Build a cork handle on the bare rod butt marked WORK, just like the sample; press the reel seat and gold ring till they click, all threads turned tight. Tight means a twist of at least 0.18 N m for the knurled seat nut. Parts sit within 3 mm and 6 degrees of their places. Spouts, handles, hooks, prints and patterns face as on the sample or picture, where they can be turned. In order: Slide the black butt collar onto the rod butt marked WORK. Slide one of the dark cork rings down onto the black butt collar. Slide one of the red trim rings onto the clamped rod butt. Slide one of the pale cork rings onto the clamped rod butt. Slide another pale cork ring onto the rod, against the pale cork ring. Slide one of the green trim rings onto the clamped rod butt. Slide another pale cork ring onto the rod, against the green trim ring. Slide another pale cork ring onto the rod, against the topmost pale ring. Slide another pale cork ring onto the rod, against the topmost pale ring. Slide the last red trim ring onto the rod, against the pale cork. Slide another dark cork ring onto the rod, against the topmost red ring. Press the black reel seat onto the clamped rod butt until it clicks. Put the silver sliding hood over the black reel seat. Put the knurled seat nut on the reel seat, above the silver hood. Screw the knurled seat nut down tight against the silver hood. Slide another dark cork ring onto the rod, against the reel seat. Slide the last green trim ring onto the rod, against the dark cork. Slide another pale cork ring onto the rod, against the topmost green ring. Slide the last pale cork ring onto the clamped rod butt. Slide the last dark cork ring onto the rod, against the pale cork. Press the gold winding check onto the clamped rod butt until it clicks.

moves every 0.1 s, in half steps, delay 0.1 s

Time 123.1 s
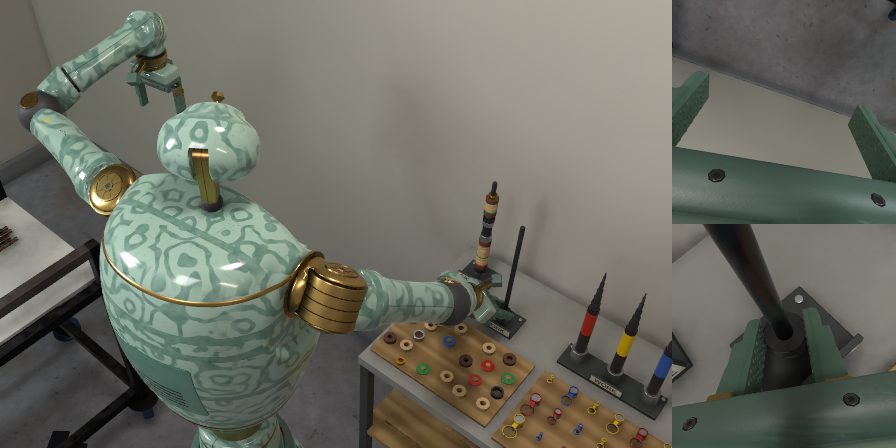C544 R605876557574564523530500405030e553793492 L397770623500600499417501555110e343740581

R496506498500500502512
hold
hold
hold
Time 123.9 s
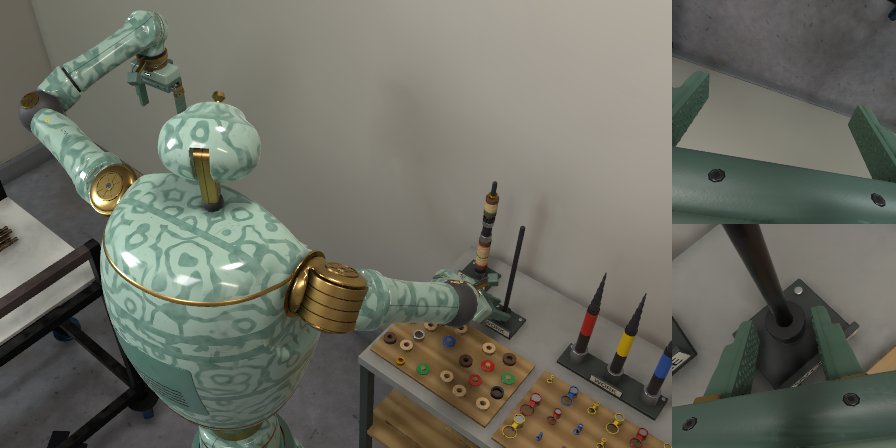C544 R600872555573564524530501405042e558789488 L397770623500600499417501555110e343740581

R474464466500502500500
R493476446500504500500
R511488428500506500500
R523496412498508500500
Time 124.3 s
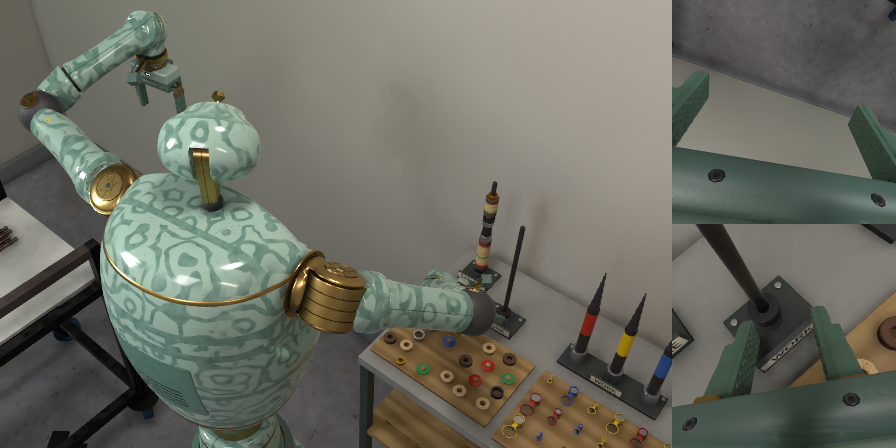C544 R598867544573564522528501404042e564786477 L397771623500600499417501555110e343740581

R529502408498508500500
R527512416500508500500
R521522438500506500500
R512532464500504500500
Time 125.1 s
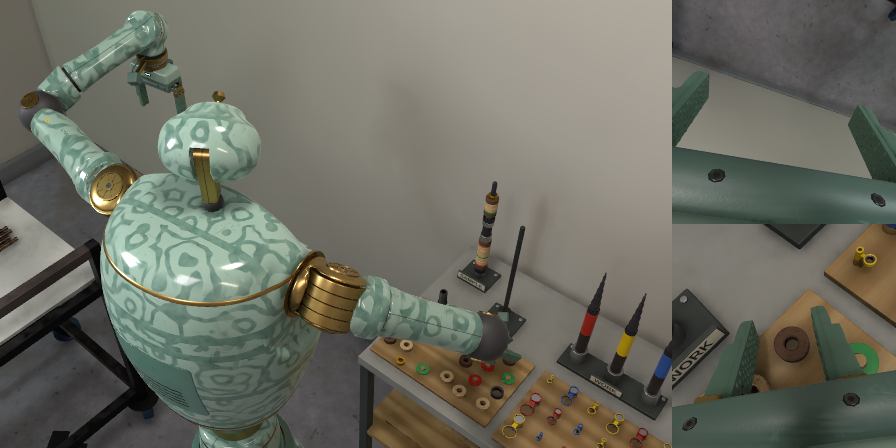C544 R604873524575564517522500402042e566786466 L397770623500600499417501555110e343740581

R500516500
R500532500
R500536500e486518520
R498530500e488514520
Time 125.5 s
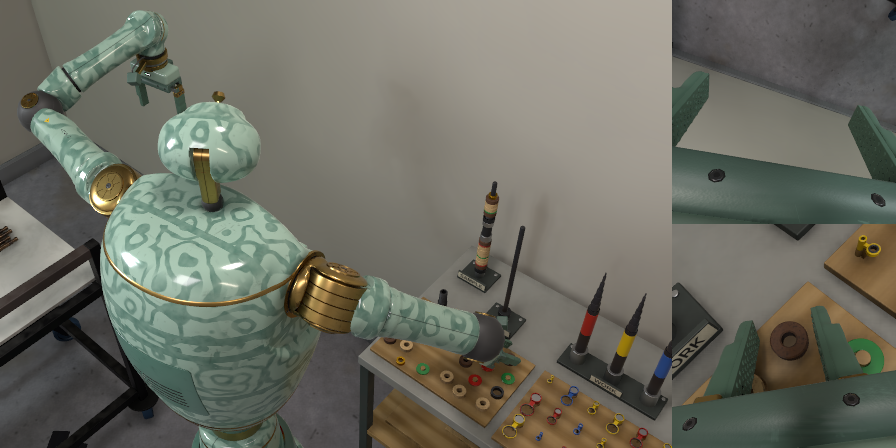C544 R604879525575564517522500402042e564789469 L397770623500600499417501555110e343740581

R498516500
hold
hold
R500498498500500500479
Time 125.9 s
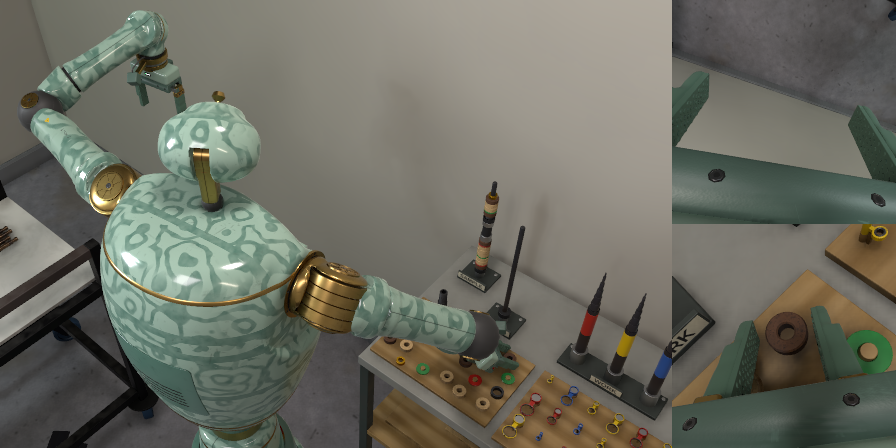C544 R604881525575564517521500402042e563790470 L397770623500600499417501555110e343740581

hold
hold
R500500500
R500494500
R500472500
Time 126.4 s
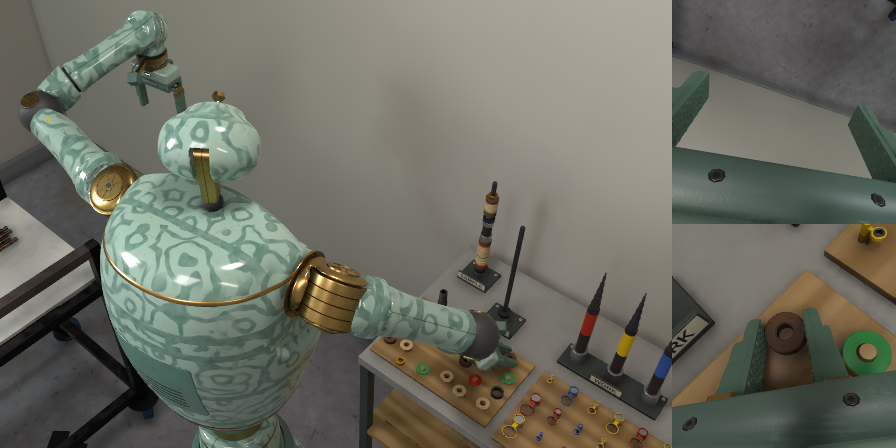C544 R604881524575564517522500402030e563790470 L397770623500600499417501555110e343740581

R502444502
R502418510
R500400518
R500394524
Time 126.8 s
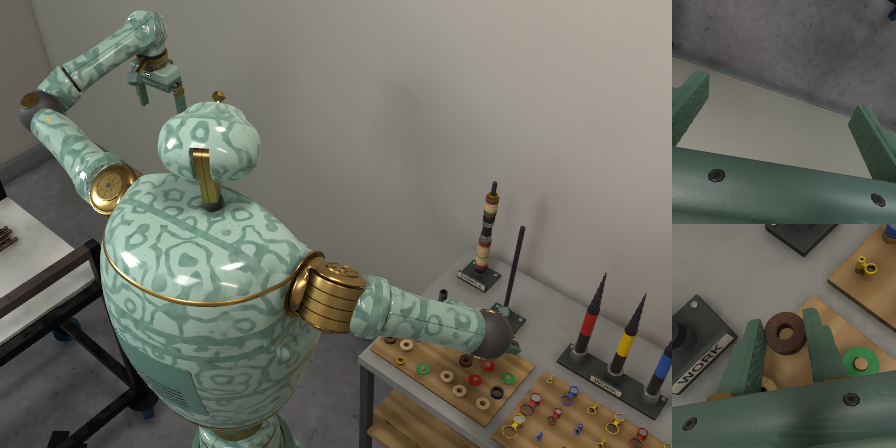C544 R604864527575564517522501402030e569781464 L397770623500600499417501555110e343740581

R502392528
R502394530e518452494
R502394532e516452500
R502394532
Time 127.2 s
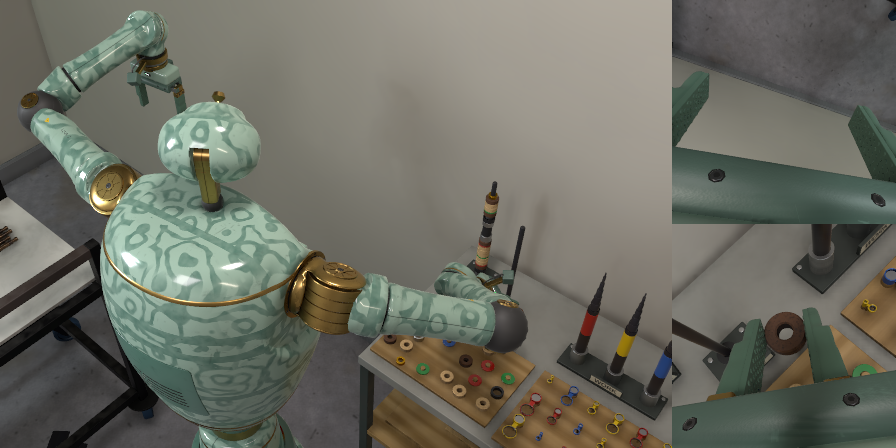C544 R604841533575564517522501402030e573770461 L397770623500600499417501555110e343740581

R500394532
R500394532
R500394532
R502394530
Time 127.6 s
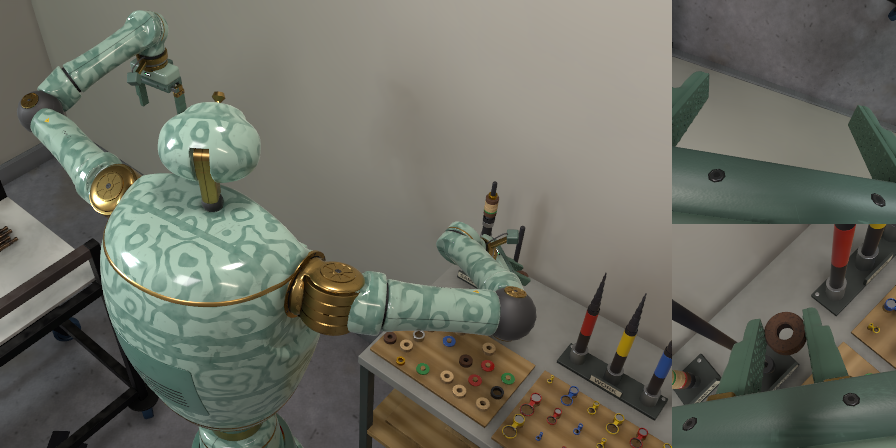C544 R604817540575564517522501402030e575763462 L397770623500600499417501555110e343740581

R502396532
R500404532e502462526
R500418536
R501448546
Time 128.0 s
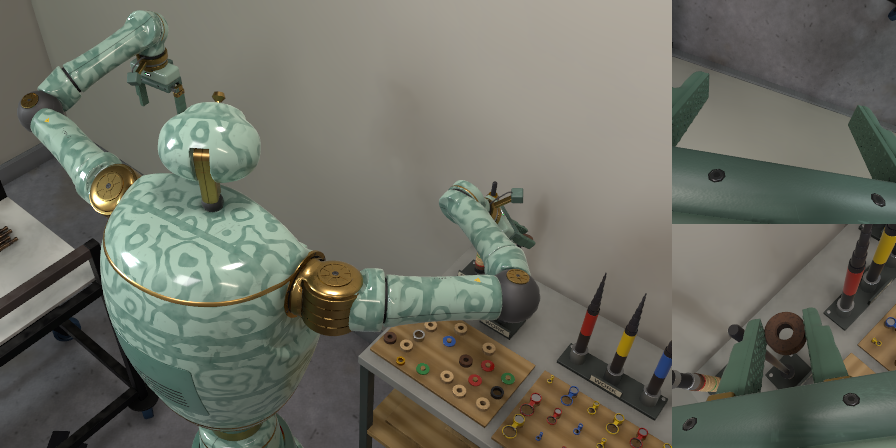C544 R604797547575564517522500402030e575755467 L397770623500600499417501555110e343740581

R501482552
R503508540
R500520522
R498516506
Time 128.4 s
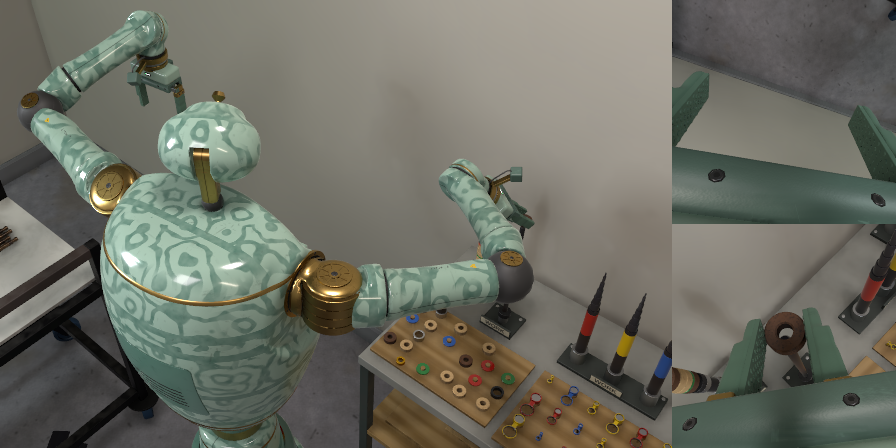C544 R604796556575564517522500402030e574756475 L397771623500600499417501555110e343740581

hold
hold
hold
R502502502
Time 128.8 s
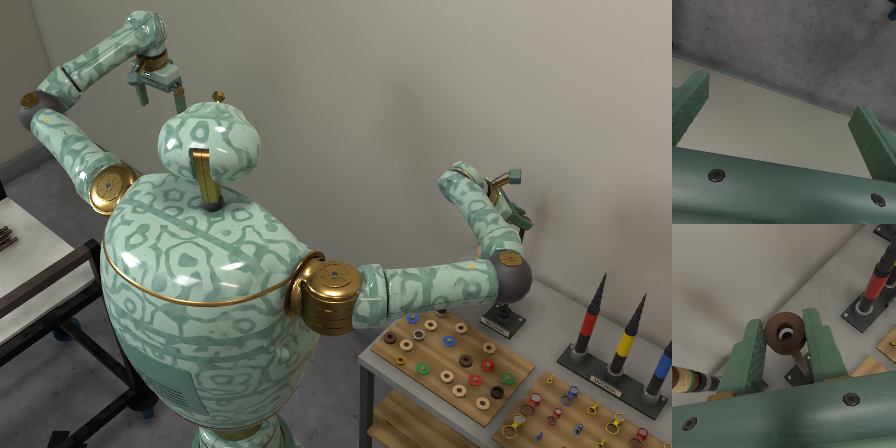C544 R604797556575564517522501402030e574756475 L397770623500600499417501555110e343740581

R504506502
R502516500
R500526500
R498518500
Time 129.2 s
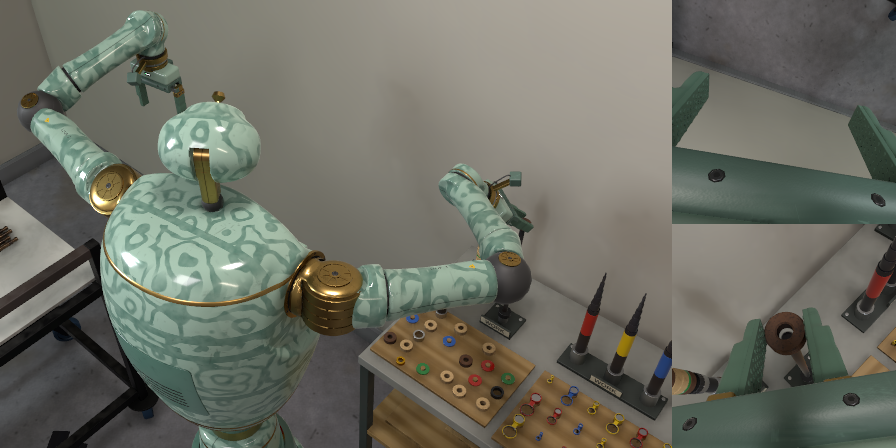C544 R605800556575564517522501402030e573757476 L397770623500600499417501555110e343740581

hold
hold
R500530500
R500558500500498502500
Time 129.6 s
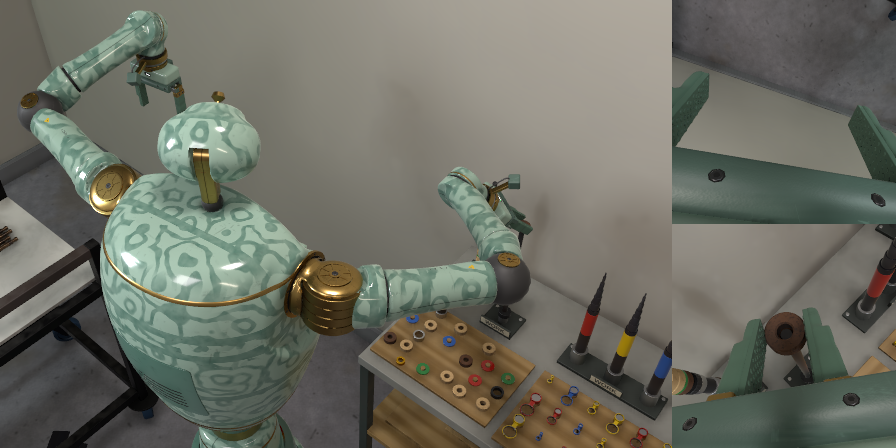C544 R605803556575564517522501402030e573758476 L397770623500600499417501555110e343740581

R500582500500496502500
R500600500500494502500
R498610498
R498610498500494502500e488540512
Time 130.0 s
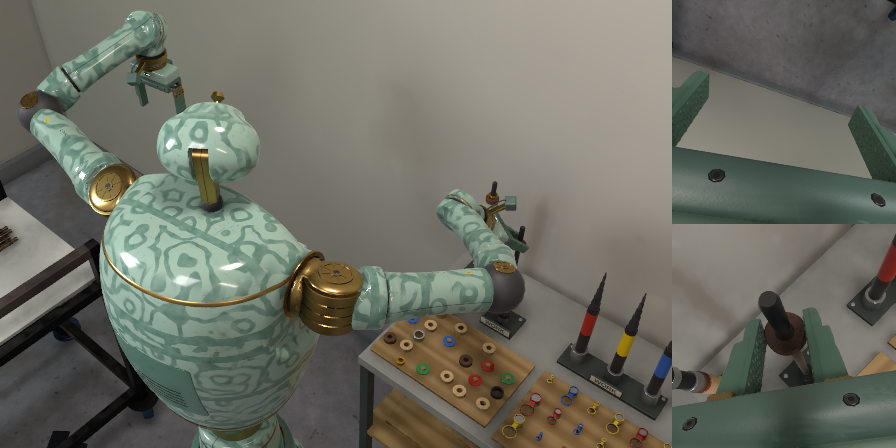C544 R605821556575564519524501403030e572766477 L397770623500600499417501555110e343740581

R498610500498494502500e486536514
R498610498498494502500
R498610498500494502500
R498610498500494502500
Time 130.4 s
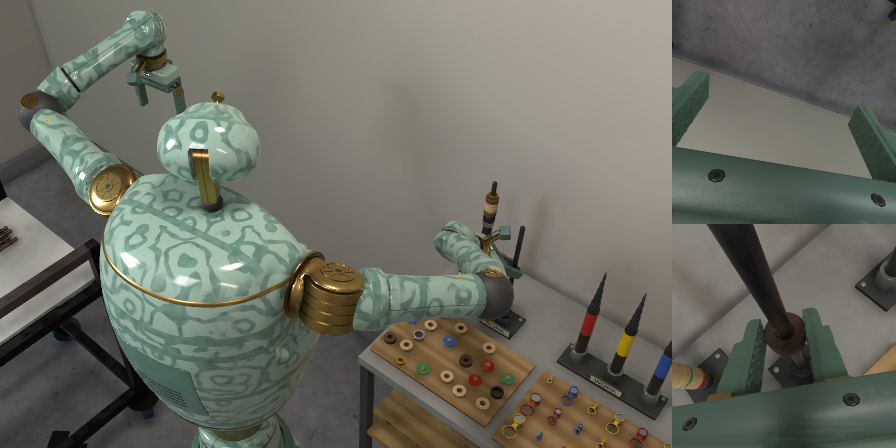C544 R605843556574564522528500404030e568775481 L397770623501600499417501555110e343740581

R496610498
R496608498500498502500
R496598498
R496586498
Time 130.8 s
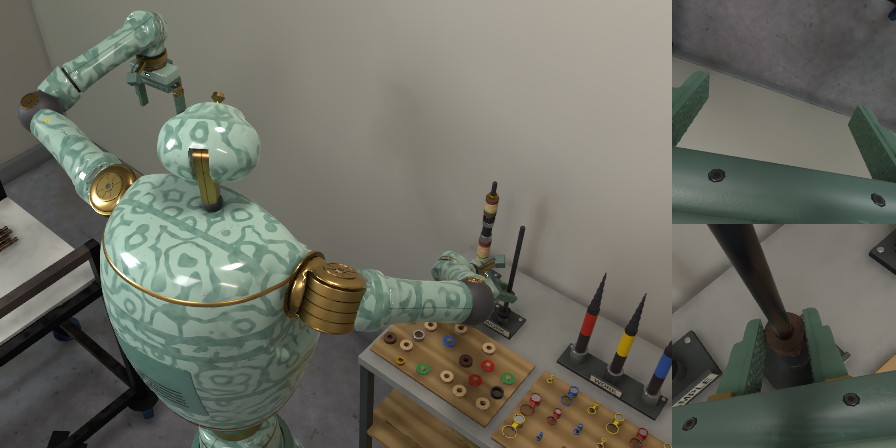C544 R605864556574563523530500404030e560786487 L397770623500600499417501555110e343740581

R496564500
R496542500
R496524498
hold
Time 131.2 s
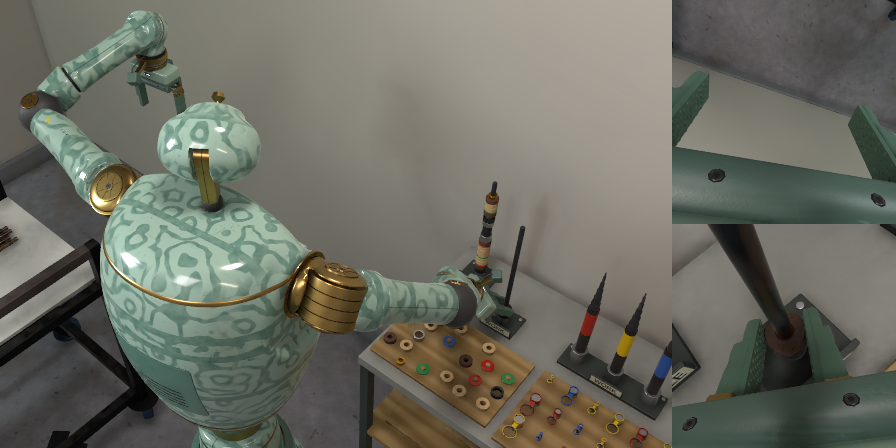C544 R605873557574563523530500404030e555791490 L397770623501600500417501555110e343740581

hold
hold
R496514498500498504512
hold
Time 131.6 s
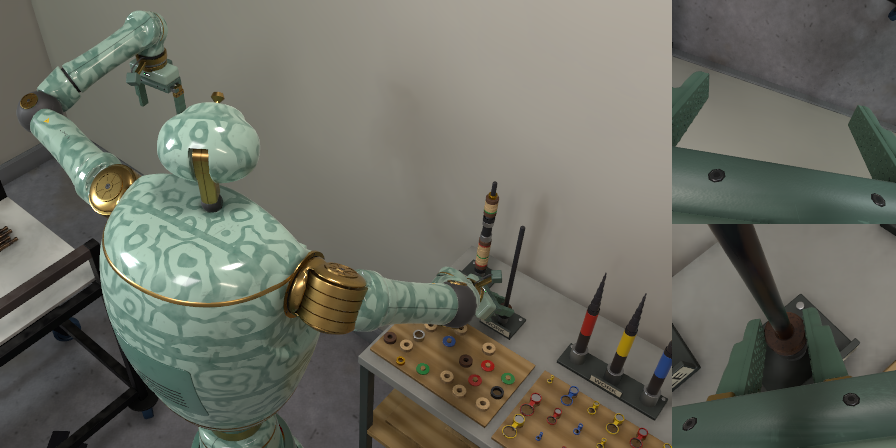C544 R605873556574563524530501405038e556791490 L397771623501600499417501555110e343740581

hold
hold
R486494496
R466488488e514490486
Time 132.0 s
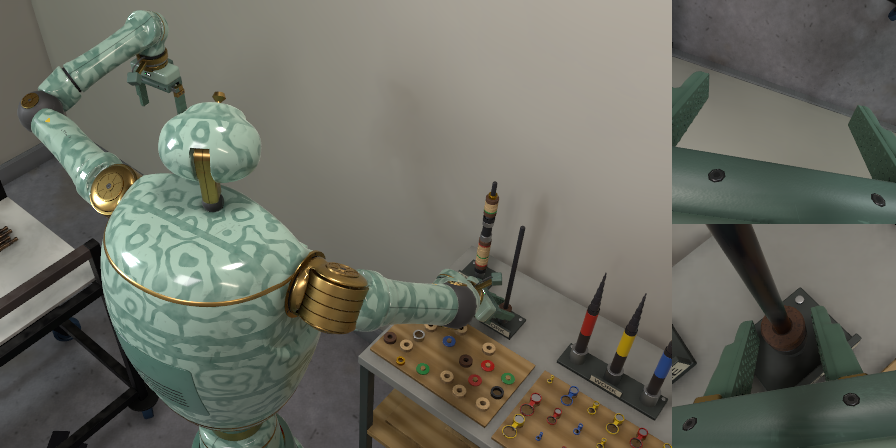C544 R604874556573564524531501405042e556792489 L397770623500600499417501555110e343740581

R454486475500502500500
R453488457500504500500
R463496433500504500500
R477502410500506500500
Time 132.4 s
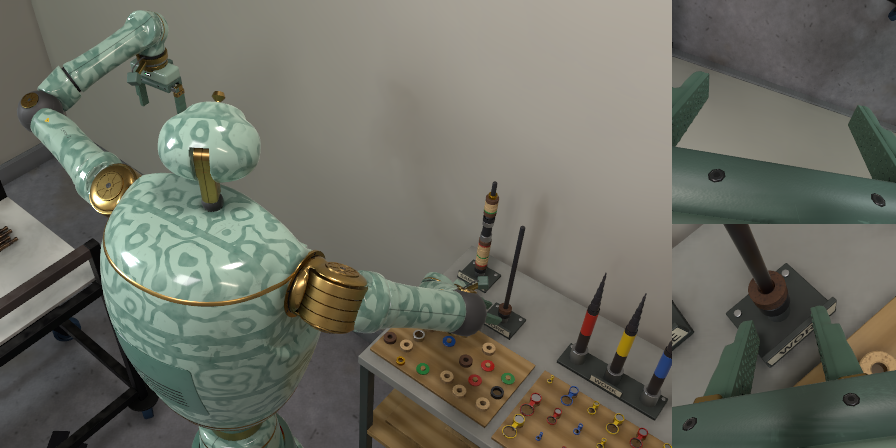C544 R594872547573564523529501404042e560790480 L397771623500600499417501555110e343740581

R485504398500508500500
R487506394498508500500e521490432
R487506404500508500500
R491504426500506500500
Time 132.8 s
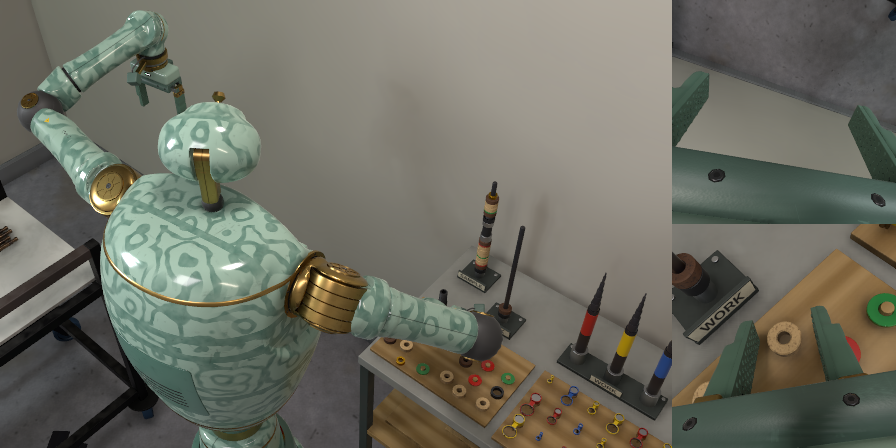C544 R591873526574564519523501403042e565788465 L397770623500600499417501555110e343740581

R495502454500504500500
R498500480
hold
hold
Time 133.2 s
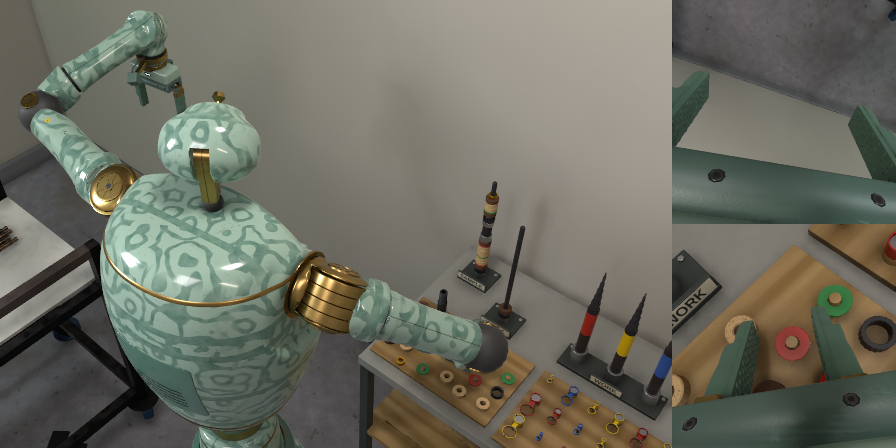C544 R590873520575564517522501402042e565788461 L397770623500600499417501555110e343740581

R502516500
R502530500
R502534498
R500528500
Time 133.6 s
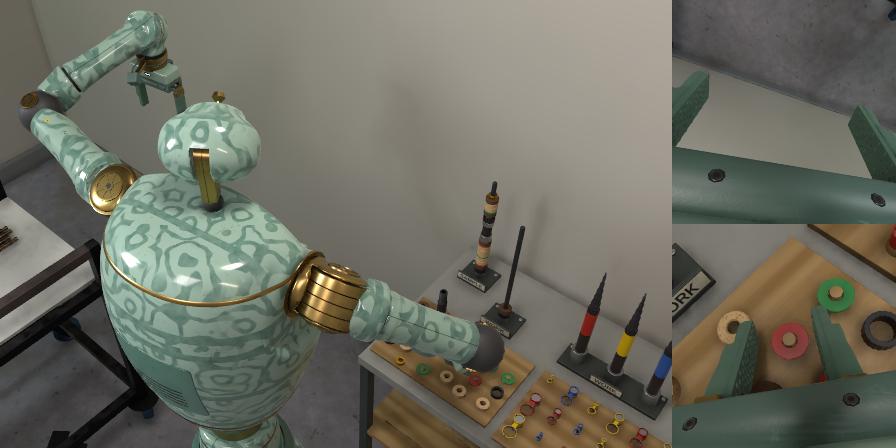C544 R590878520575564517522501402042e564791463 L397770623500600499417501555110e343740581

R498516498
R498504500
hold
R500498500500500500479
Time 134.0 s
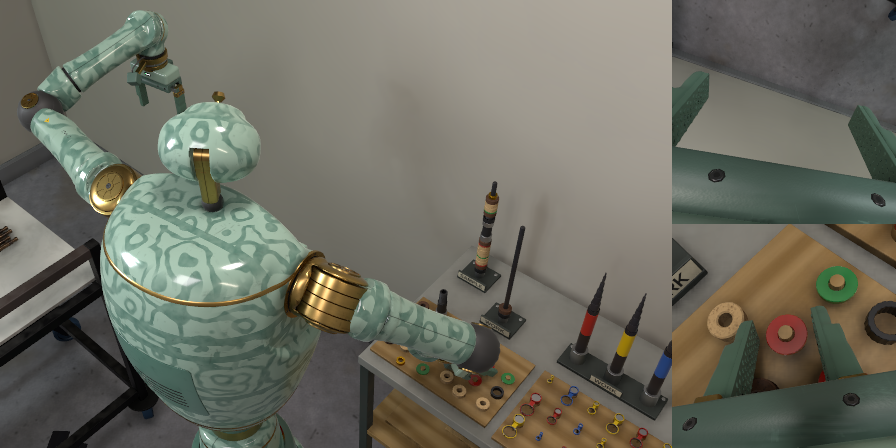C544 R590881520575564517522501402042e563792464 L397770623500600499417501555110e343740581

R500500500
hold
hold
R500496500
R500472500
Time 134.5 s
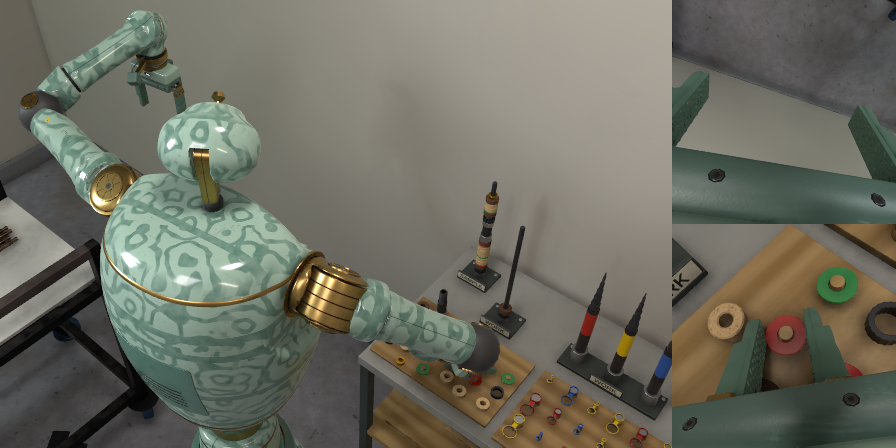C544 R590880520575564517522501402031e563792464 L397770623500600499417501555110e343740581

R502442502
R506416512e526454482
R510400522e528450488
R514396530e524452490
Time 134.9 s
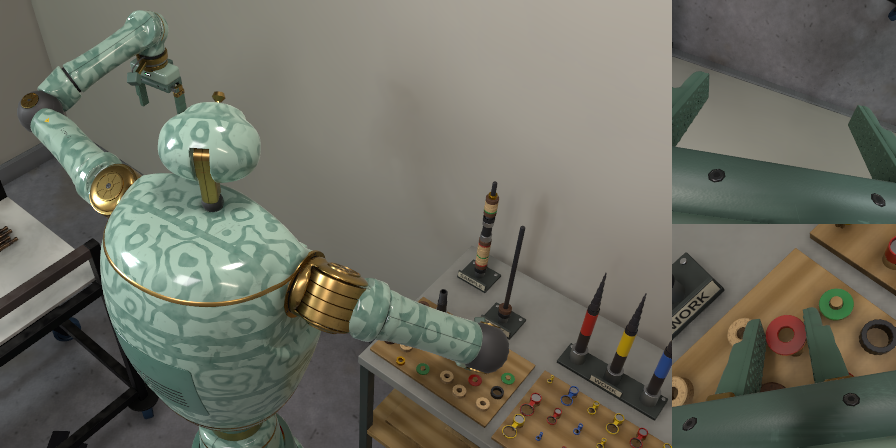C544 R591866521575564517522501402031e568783460 L397770623500600499417501555110e343740581

R516398536
R517396538
R515398538
R517398538
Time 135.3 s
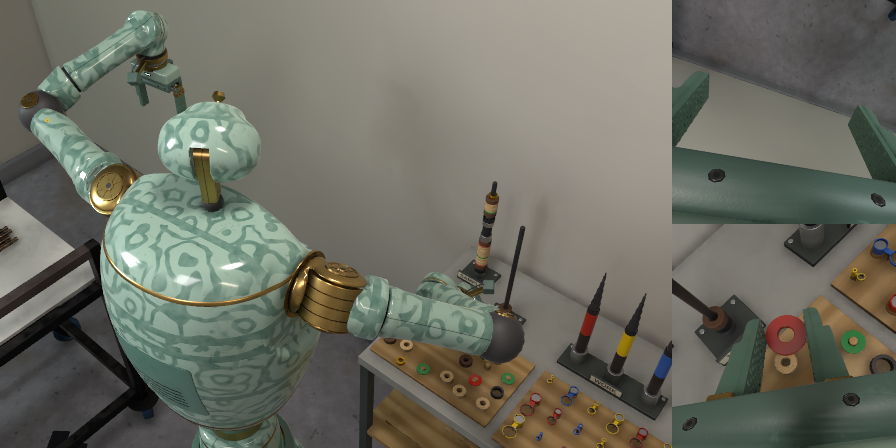C544 R594844529574564517522501402031e572774459 L397770623500600499417501555110e343740581

R517398540
R517398540
R515398538e508460522
R515398538
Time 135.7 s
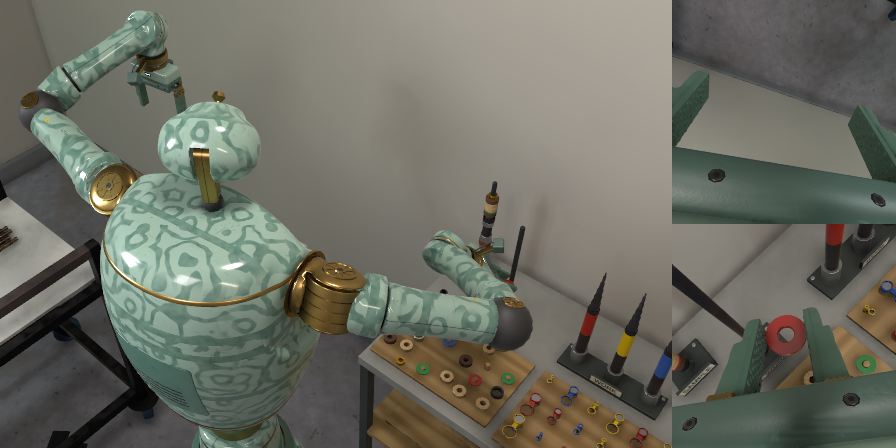C544 R597821537575564517522501402031e574766461 L397770623500600499417501555110e343739581

R517398540500502500500
R517404540
R515416540
R519448546
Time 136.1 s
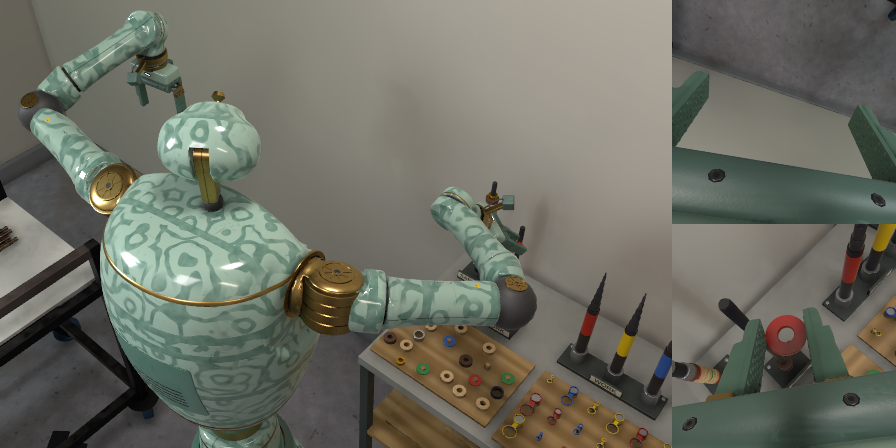C544 R601800546575565517521501402031e575759468 L397771623500600499417501555110e343739581

R521482552
R515508540
R508520520
R502516506
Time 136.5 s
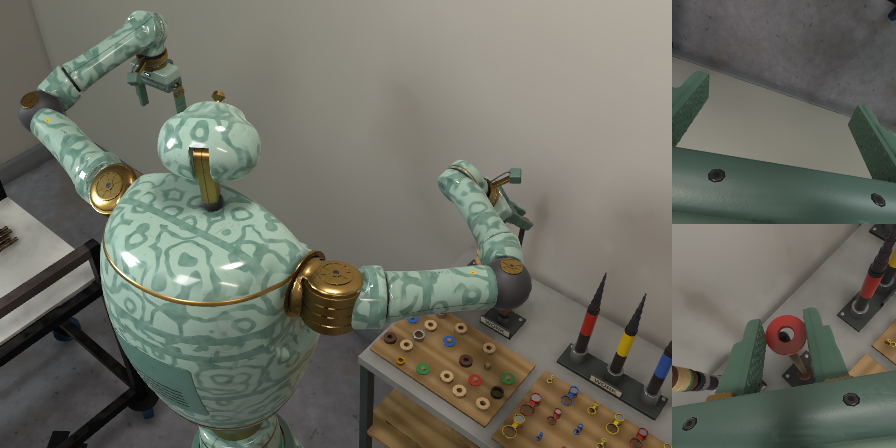C544 R604797555575565516521500402031e573760475 L397771623500600499417501555110e343739581

R500506500
hold
hold
R502504500
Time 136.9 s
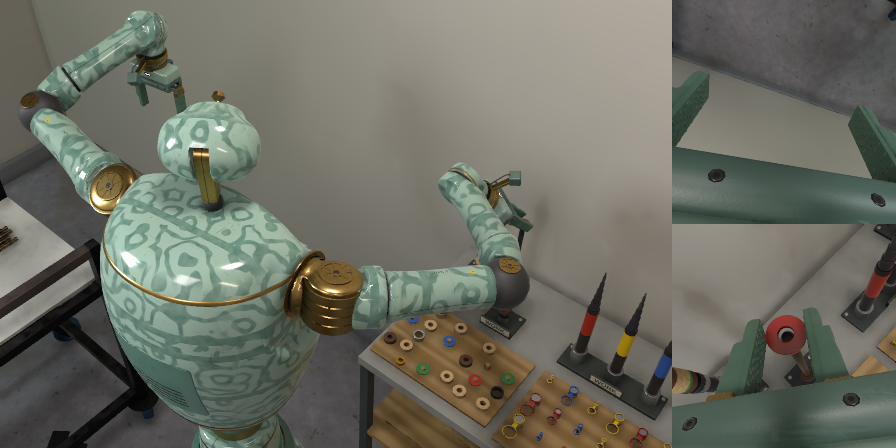C544 R604798556575564517521501402031e573760475 L397770623500600499417501555110e343739581

R504508502
R502516502
R500522500
R500516498
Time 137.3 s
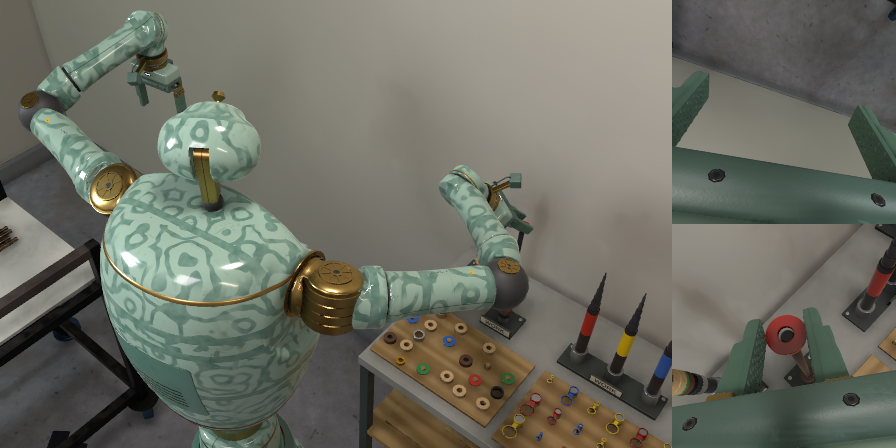C544 R605802556575564517521501402031e573761476 L397770623500600499417501555110e343739581

hold
hold
hold
R500528500
R500558500
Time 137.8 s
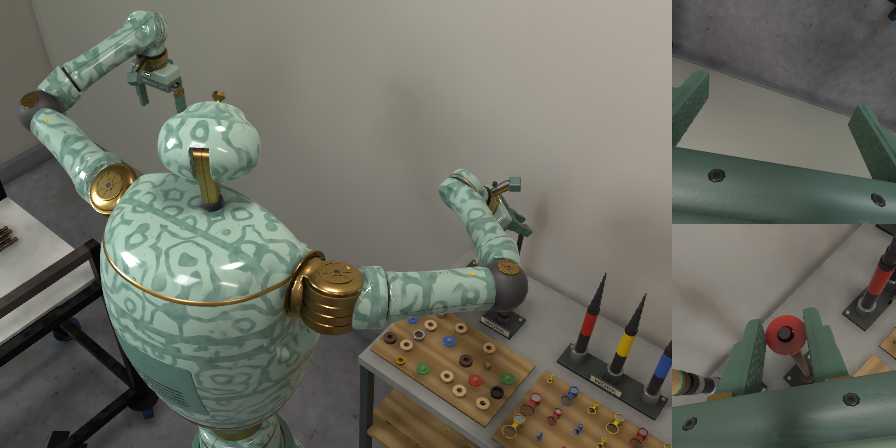C544 R605803556575564517521501402031e573763476 L397770623500600499417501555110e343739581

R500584500
R500600498e490534510
R500606498
R498606500500498500500
